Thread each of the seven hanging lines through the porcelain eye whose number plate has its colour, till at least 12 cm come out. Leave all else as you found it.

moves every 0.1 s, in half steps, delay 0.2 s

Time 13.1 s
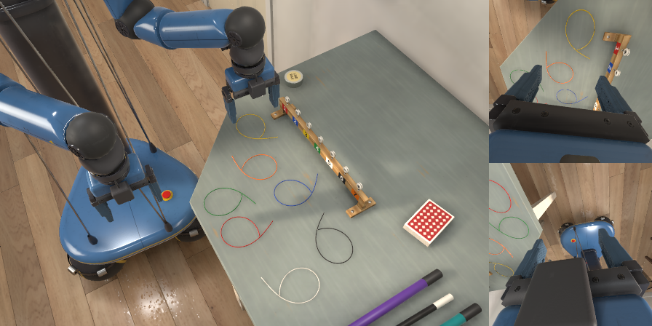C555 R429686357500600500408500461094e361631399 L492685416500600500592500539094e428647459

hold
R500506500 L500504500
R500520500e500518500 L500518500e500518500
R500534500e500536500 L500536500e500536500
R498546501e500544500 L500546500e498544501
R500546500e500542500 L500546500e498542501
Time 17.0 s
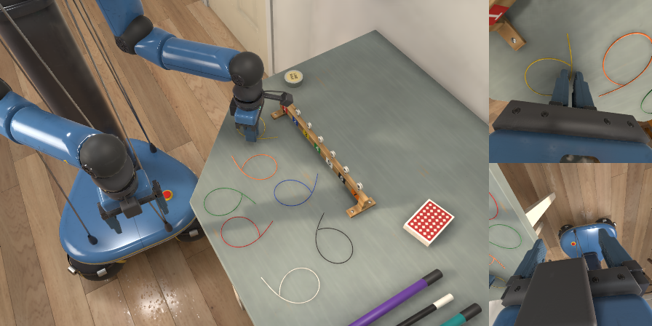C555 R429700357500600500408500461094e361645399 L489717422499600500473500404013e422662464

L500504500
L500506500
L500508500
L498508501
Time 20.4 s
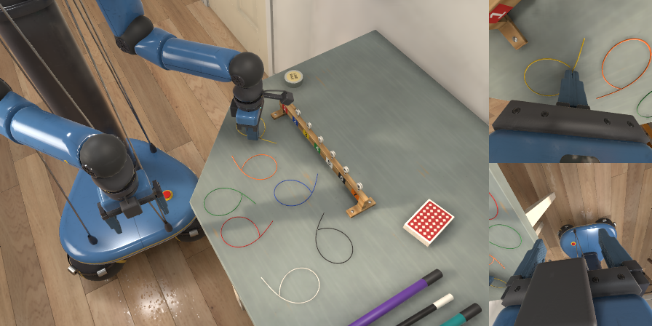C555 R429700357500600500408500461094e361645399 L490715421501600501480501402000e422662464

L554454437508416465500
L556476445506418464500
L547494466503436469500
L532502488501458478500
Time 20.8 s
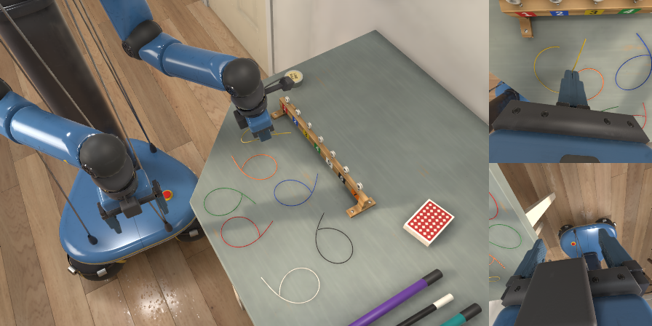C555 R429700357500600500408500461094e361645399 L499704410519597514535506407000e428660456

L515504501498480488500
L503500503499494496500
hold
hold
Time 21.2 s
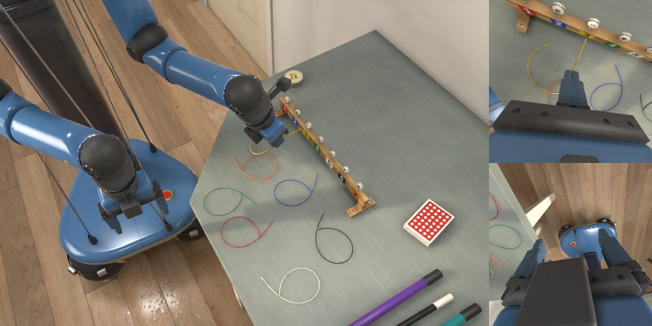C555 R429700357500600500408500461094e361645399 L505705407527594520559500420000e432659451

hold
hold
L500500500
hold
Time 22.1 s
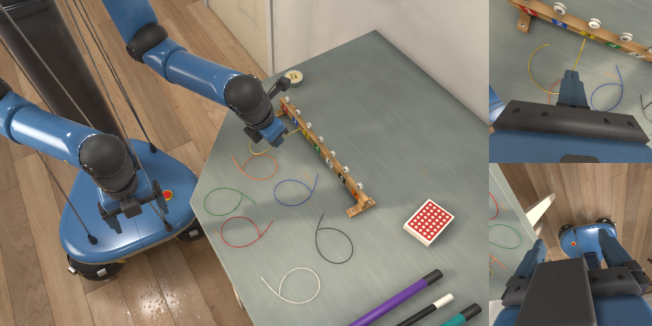C555 R429700357500600500408500461094e361645399 L505704407527594520560500420000e432659451

hold
hold
hold
hold
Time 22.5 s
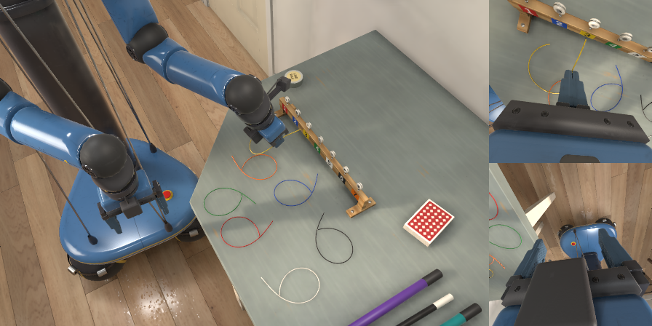C555 R429700357500600500408500461094e361645399 L505704407527594520560500420000e432659451

hold
hold
hold
hold
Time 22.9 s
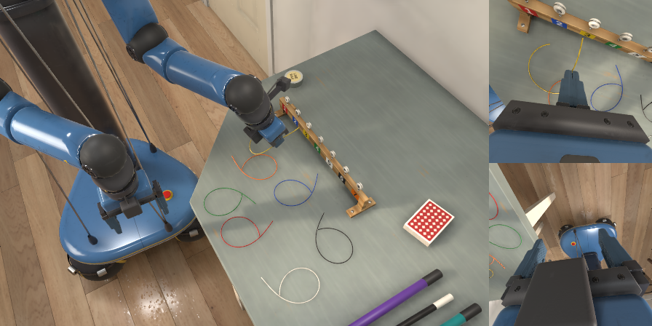C555 R429700357500600500408500461094e361645399 L505704407527594520559500420000e432659451

hold
hold
hold
hold
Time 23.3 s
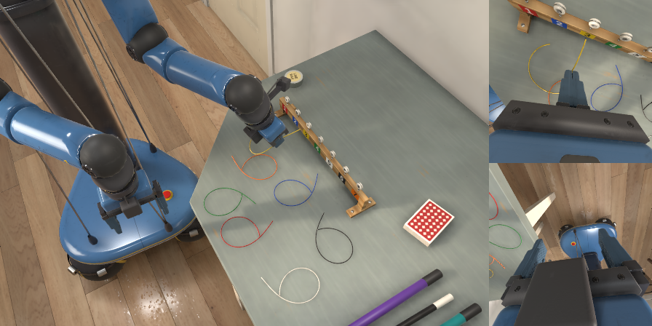C555 R429700357500600500408500461094e361645399 L505704407527594520560500420000e432659451

hold
hold
hold
hold
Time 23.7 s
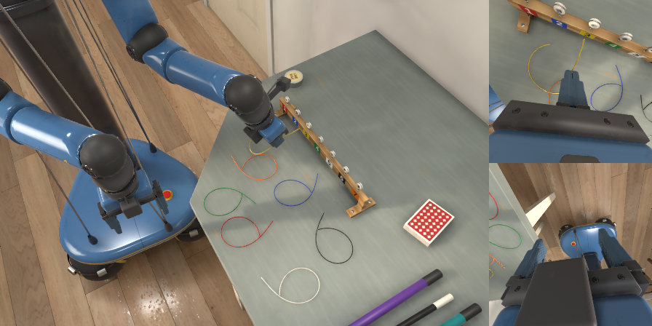C555 R429700357500600500408500461094e361645399 L505704407527594520559500420000e432659451

hold
hold
hold
L505500496500510500500
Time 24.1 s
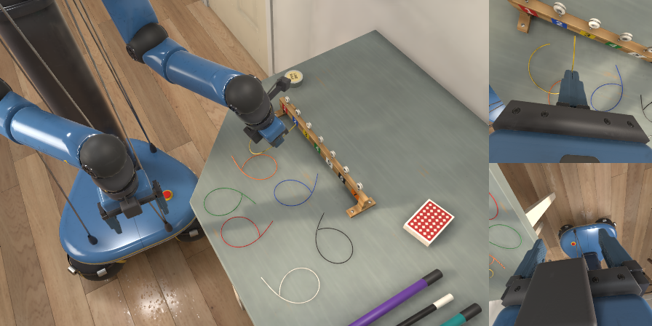C555 R429700357500600500408500461094e361645399 L505704407527594520559500420000e432659451

L508498493500518500500
L510498492500520500500
L511500494499520498500
L511500500499514498500
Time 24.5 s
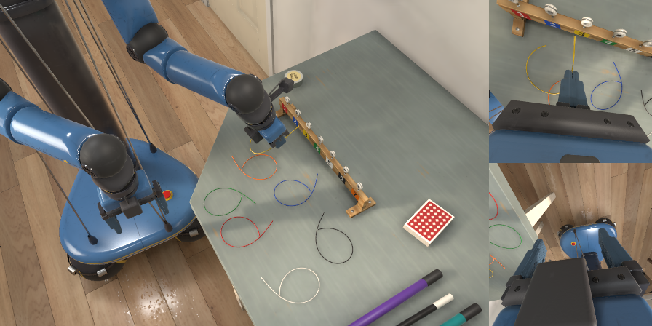C555 R429700357500600500408500461094e361645399 L506704406529594518552500415000e432659451

L510498505
L513498506
L514498508
L514498510
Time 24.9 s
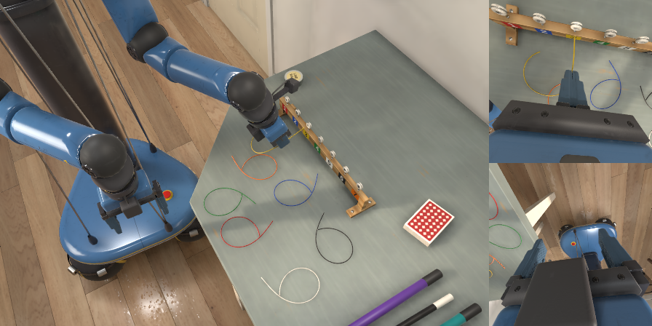C555 R429700357500600500408500461094e361645399 L509704406531594515545500411000e432659451

L515500512
L520502514505500492500
L525504516508500482500
L526504518511500479500
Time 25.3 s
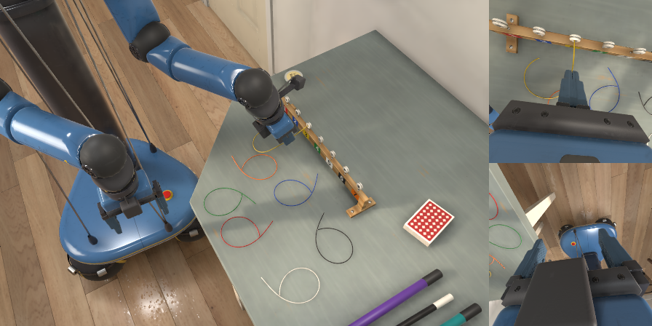C555 R429700357500600500408500461094e361645399 L512704408531594515545500411000e434659451

L526500518511500479500
L525496516509500479500
L520496514508500482500
L511496507507500489500
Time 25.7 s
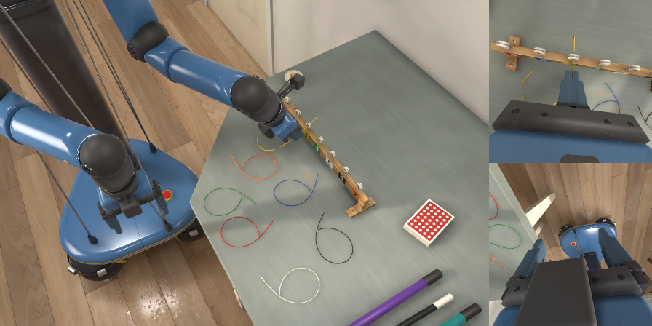C555 R429700357500600500408500461094e361645399 L518705412546586523545500411000e432659452

hold
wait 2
L498500501500500500540
L499500503500500500540
L501500502500500500540
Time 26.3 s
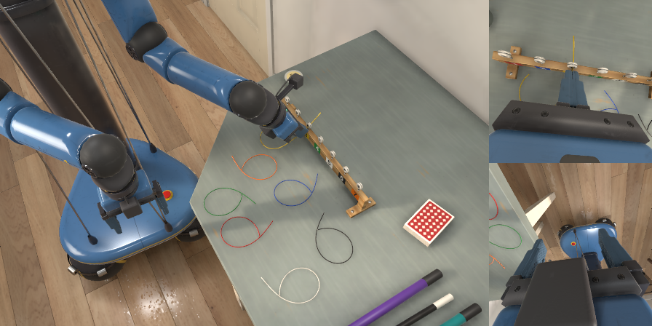C555 R429700357500600500408500461094e361645399 L520704413551582526545500411000e432659452

L500498500500500500540
hold
hold
L500500500
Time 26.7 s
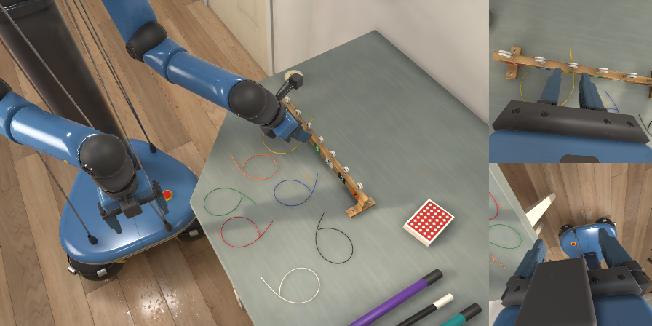C555 R429700357500600500408500461094e361645399 L520704413551582526545500411041e432659452

hold
L510494505496500508500
L527484516488500519500
L538482522484500527500
L541490523486500531500
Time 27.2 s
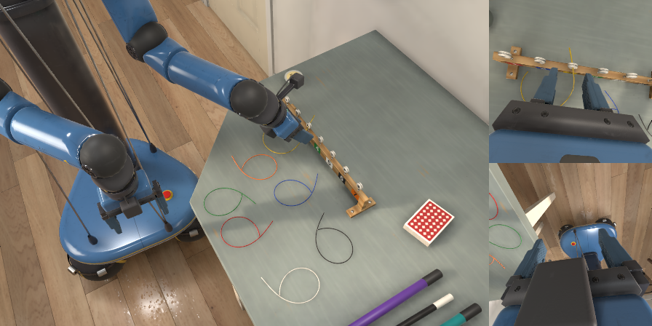C555 R429700357500600500408500461094e361645399 L521704414549583525545500411045e433659452

L532494516487500524500
L514496508493500511500
hold
hold
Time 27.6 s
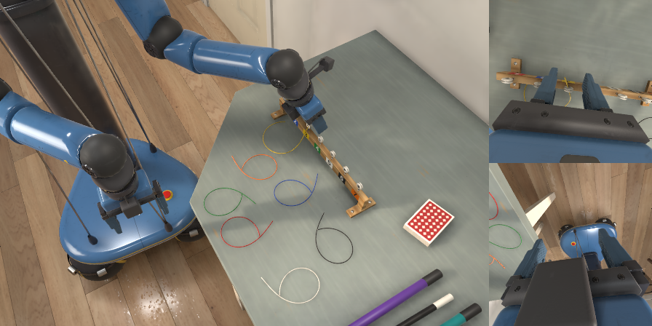C555 R429700357500600500408500461094e361645399 L529701418533593517545500411045e443656451

hold
hold
L500500504500500500478
L497500510500500500460
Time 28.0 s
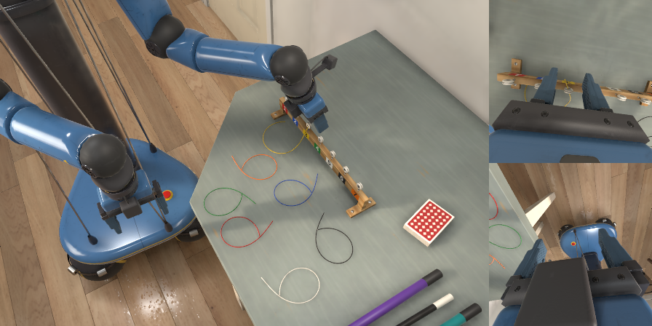C555 R429700357500600500408500461094e361645399 L529701418530594515545500411045e444656451

L496498508500500500460
L497498503500500500460
L498500501500500500472
hold
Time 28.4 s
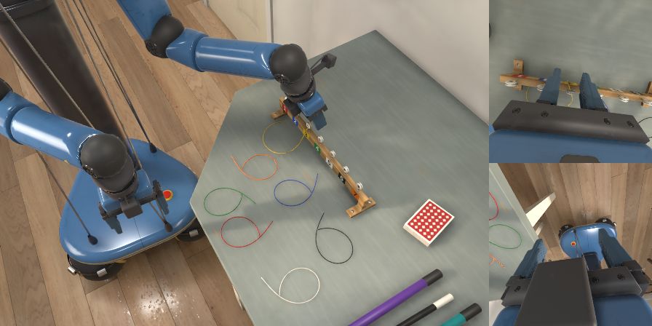C555 R429700357500600500408500461094e361645399 L529701420530594515545500411028e443656451

hold
hold
hold
L503498501
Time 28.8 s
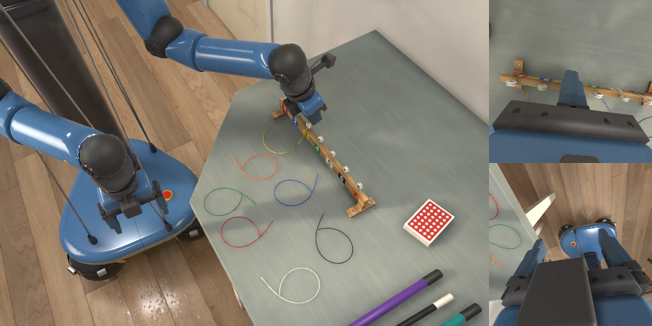C555 R429700357500600500408500461094e361645399 L529701420530594515545500411000e443656451

L516498509
L537500518
L559506527
L575512534
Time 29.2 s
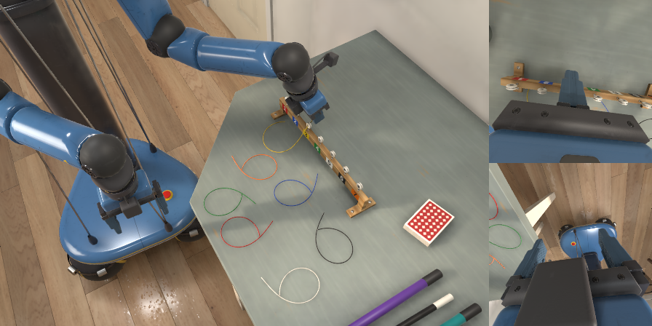C555 R429700357500600500408500461094e361645399 L531701421530594515545500411000e444656451

L580518537
L578520537
L573520535
L563516532500500500534
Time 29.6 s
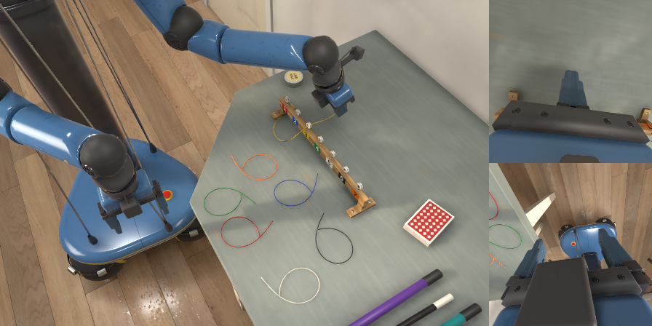C555 R429700357500600500408500461094e361645399 L548705428530594515545500411000e455651451

L544510522
L528506513
L515500507
L508496504
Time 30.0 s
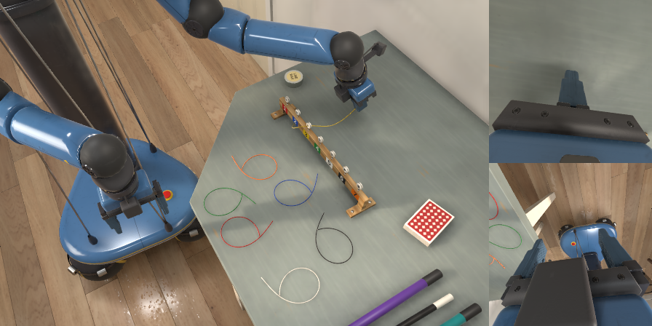C555 R429700357500600500408500461094e361645399 L559708434529594515545500411000e467643451

L503496501
hold
hold
hold
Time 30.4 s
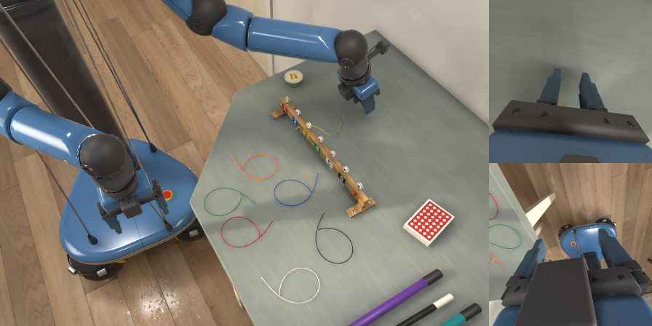C555 R429700357500600500408500461094e361645399 L562708435530594515545500411034e469641451

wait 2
L499494498500498500479
L495472491
L485446478496496501500
L463434447492492507500
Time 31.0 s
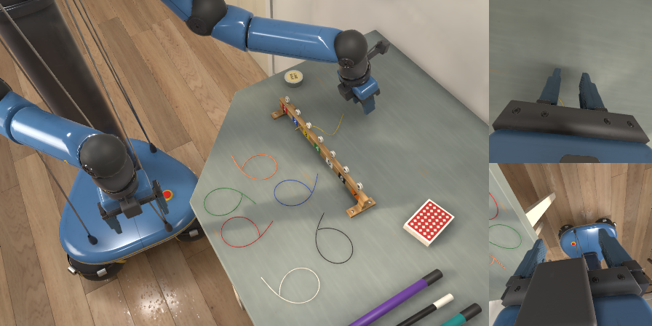C555 R429700357500600500408500461094e361645399 L562708435530594515546500411034e469642451

L444434418491486510500
L432452397490484512500
L427472388488484515500
L426490387488484515500
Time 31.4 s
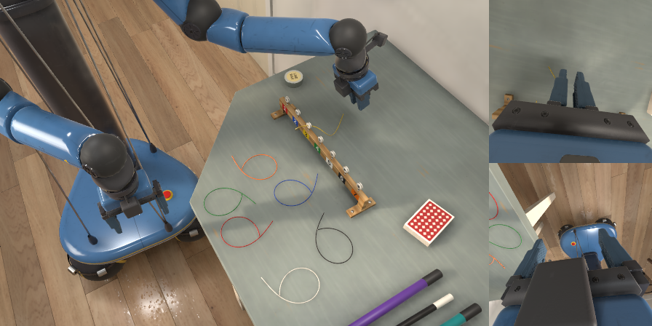C555 R429700358500600500408500461094e361645399 L554694424526596512551497414013e466643447

L423506385488482515500
L425526389491482516500
L431542395491484516500
L442562413488484515500
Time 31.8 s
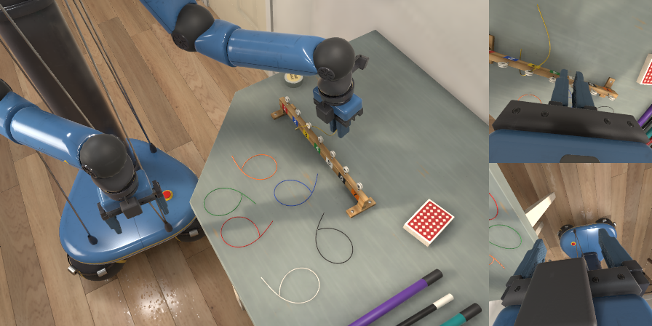C555 R429700357500600500408500461094e361645399 L540691402516598507560496420013e462642438

L457576435490484514500
L476566464493486511500
L491544488494490507500
L497522499
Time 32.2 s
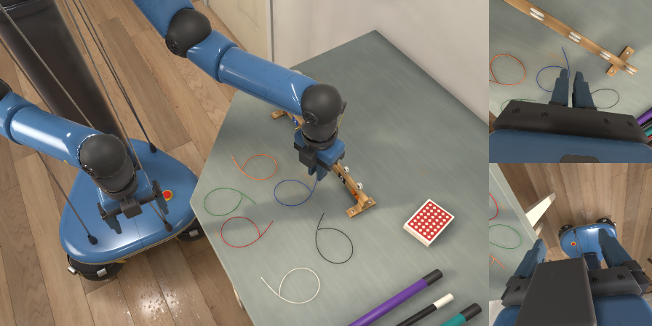C555 R429700357500600500408500461094e361645399 L526702381504600502570499429013e462638429

hold
hold
hold
L493514494500502500500
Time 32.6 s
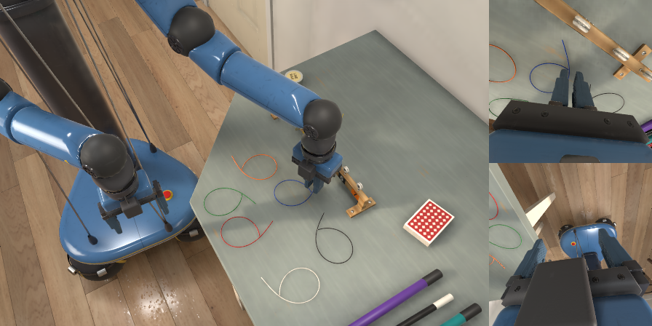C555 R429700357500600500408500461094e361645399 L524711378499600499575500433013e463636428

L489526487
L486530484500502500500
L486528486500504500500
L491522493
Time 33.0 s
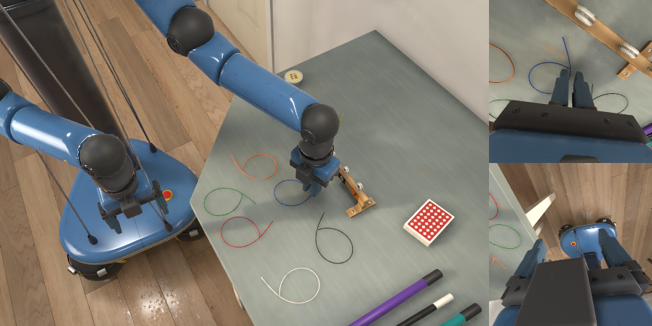C555 R429700357500600500408500461094e361645399 L523713377499600499574500433013e463636427

L497512499500498500500
L506504511500484500500
L513502519498472501500
L509502512498480501500
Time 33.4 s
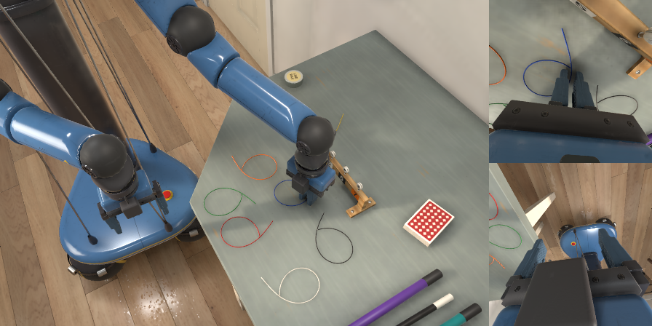C555 R429700357500600500408500461094e361645399 L520719375499600499573500432013e464633425

L501502502500494500500
hold
hold
L499502498500500500487
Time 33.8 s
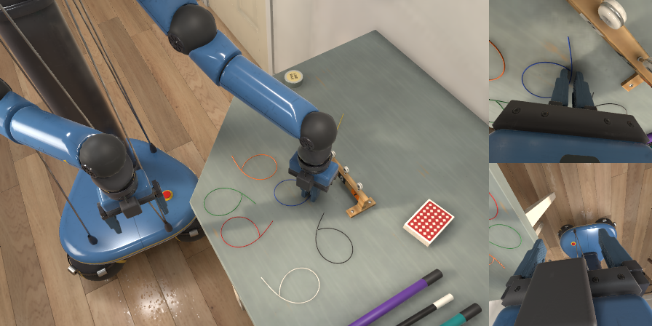C555 R429700357500600500408500461094e361645399 L522719377499600499582500442013e465634426

hold
hold
hold
hold
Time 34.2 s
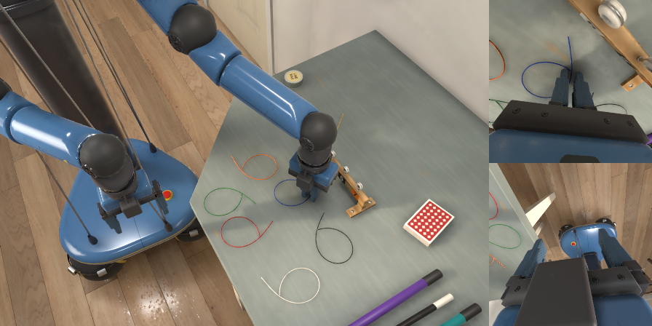C555 R429700357500600500408500461094e361645399 L522719377499600499582500443013e465634426

hold
L498502501
hold
hold
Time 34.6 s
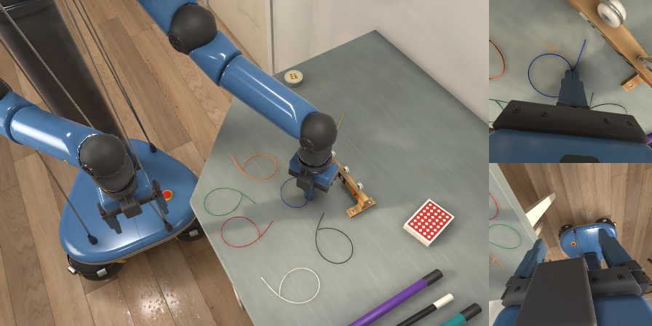C555 R429700357500600500408500461094e361645399 L522719377499600499582500443000e465634426

hold
L498498501
L495478504502502499500
L492454512501504497500
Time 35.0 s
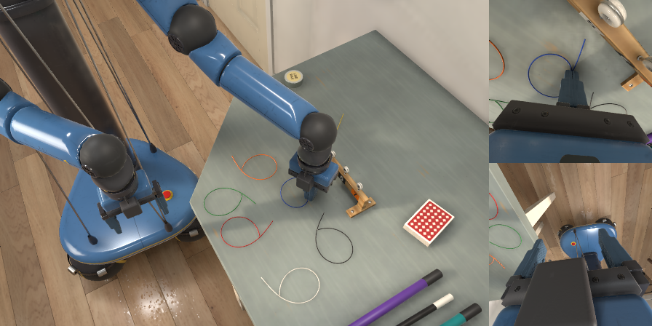C555 R429700357500600500408500461094e361645399 L522719377499600499582500443000e465634426

L480446527504508494500
L467448542507512491500
L458450554508516488500
L447460571512520487500
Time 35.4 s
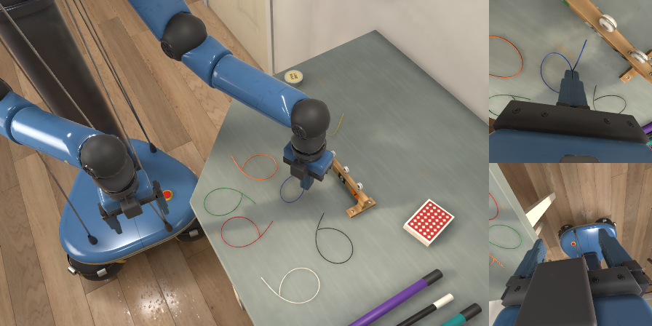C555 R429700357500600500408500461094e361645399 L519709381503600501579499439000e458641431

L440472586514522486500
L439484593516522486500
L441496594518524485500
L451506593518524485500
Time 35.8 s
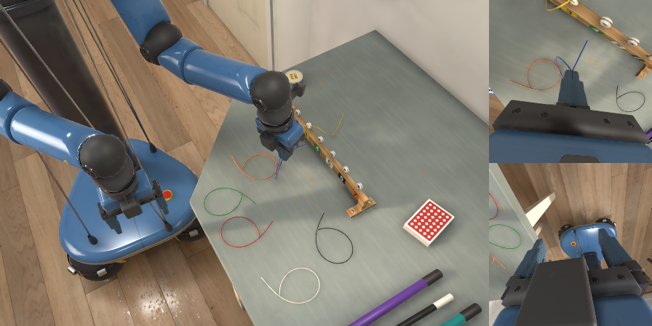C555 R429700357500600500408500461094e361645399 L508701398514599508569496428000e442654443

L467514583517520487500
L489516555514514491500
L502514529509510495500
L504508511
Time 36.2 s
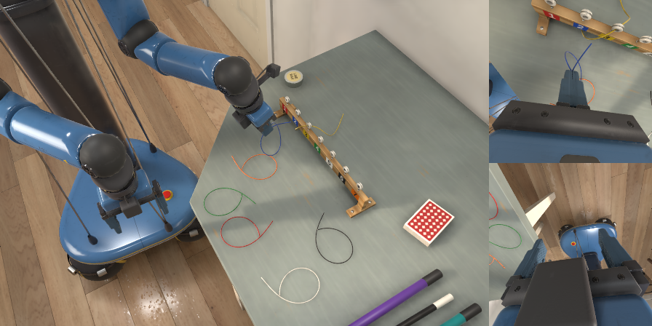C555 R429700357500600500408500461094e361645399 L499703416526595516556499417000e426661458

L501502504
L500500500502500499500
hold
hold
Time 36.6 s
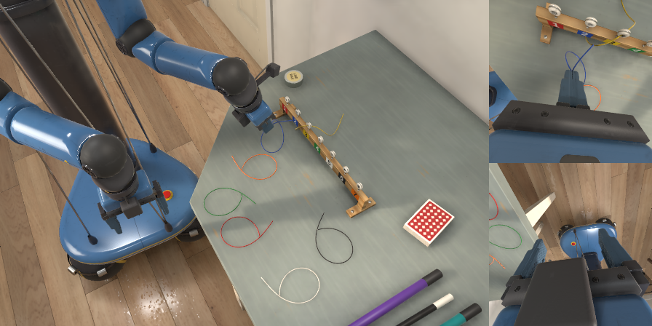C555 R429700357500600500408500461094e361645399 L499705419529594518553500415000e423662460

L500498500
hold
hold
hold
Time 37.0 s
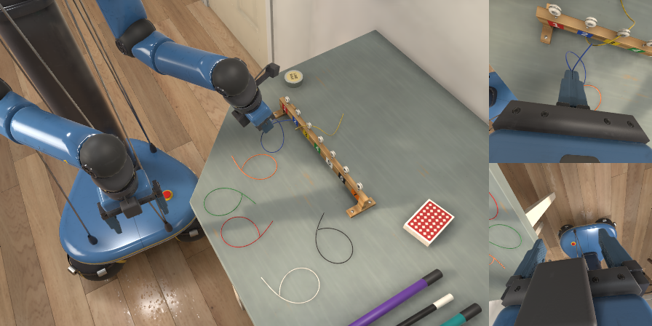C555 R429700357500600500408500461094e361645399 L499704418529594518553500415000e423662460

hold
hold
hold
hold
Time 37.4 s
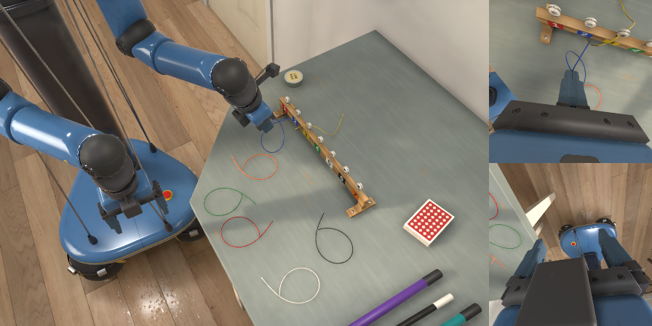C555 R429700357500600500408500461094e361645399 L499704418529594518553500415000e423662460

hold
hold
hold
hold
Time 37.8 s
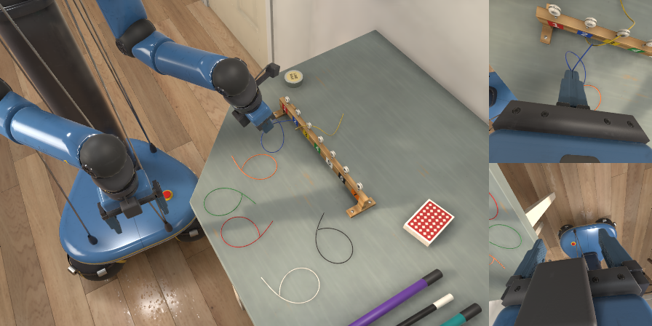C555 R429700357500600500408500461094e361645399 L499704418529594518553500415000e423662460

hold
hold
hold
hold
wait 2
